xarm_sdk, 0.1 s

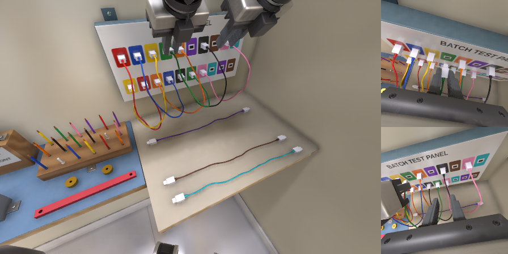R 524 -15 289, 55 40 -73, 58 -82 -1, 26. L 517 125 267, 51 35 -79, 56 -83 0, 15. Base. Head 9 46. Camera 120 12 397, 69 11 -71, 15 -99 0
right.set_servo_cartesian([524.3, -14.6, 288.6, -179.3, -42.7, 34.8])
right.set_gripper_position(199)
left.set_servo_cartesian([517.3, 124.7, 267.1, -179.8, -38.0, 34.1])
left.set_gripper_position(114)
base.move(0.0, 0.0, 0.0)
head.move(8.8, 45.6)

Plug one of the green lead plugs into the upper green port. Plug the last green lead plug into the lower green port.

right.set_servo_cartesian([530.3, -26.7, 290.7, -179.6, -42.0, 35.0])
left.set_servo_cartesian([523.9, 127.8, 256.1, -179.8, -38.0, 33.1])
left.set_gripper_position(0)
base.move(0.2, 0.2, 0.0)
head.move(8.6, 45.5)
